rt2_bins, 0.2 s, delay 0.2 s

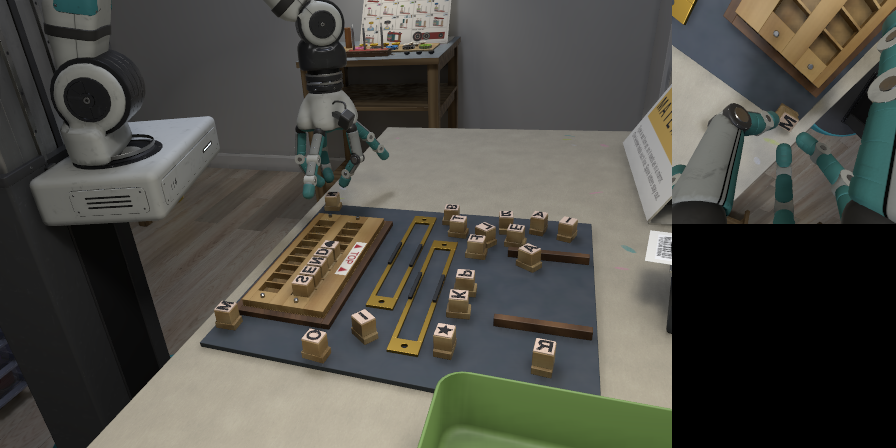R 413 38 64, -1 -8 -100, -86 51 -3, 28, tips 0 -22 147, 113 -37 129, 13 18 147, -13 17 147, -112 -37 129. Base. Camera 523 -822 408, -12 89 -45, 99 8 -10

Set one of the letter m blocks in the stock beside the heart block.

0 126 129 120 128 128 130 211 128 128 128 128 128 128 128 128 128 128 128 128 128 128 128 128 128 128
